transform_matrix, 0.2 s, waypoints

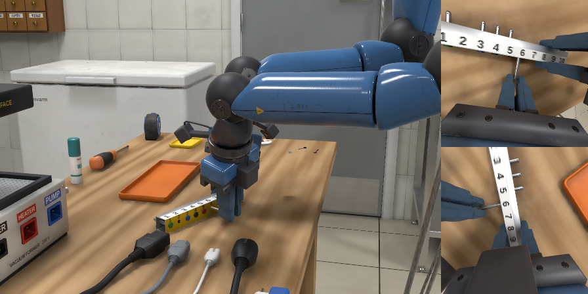R 460 -43 19, 14 22 -97, 84 -54 0, 25. L 439 33 22, 7 -35 -94, -53 -81 26, 9. Camera 305 908 372, 16 -95 -26, -99 -17 -1
right matrix: 0.521 0.842 0.140 0.460 0.814 -0.539 0.218 -0.043 0.259 0.000 -0.966 0.019; gripper: 0.025
left matrix: 0.846 -0.528 0.068 0.439 -0.477 -0.808 -0.347 0.033 0.238 0.261 -0.936 0.022; gripper: 0.009

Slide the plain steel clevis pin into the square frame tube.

right matrix: 0.520 0.843 0.140 0.460 0.814 -0.538 0.219 -0.043 0.260 0.000 -0.966 0.019; gripper: 0.000
left matrix: 0.847 -0.528 0.069 0.439 -0.476 -0.808 -0.346 0.033 0.239 0.260 -0.936 0.022; gripper: 0.000
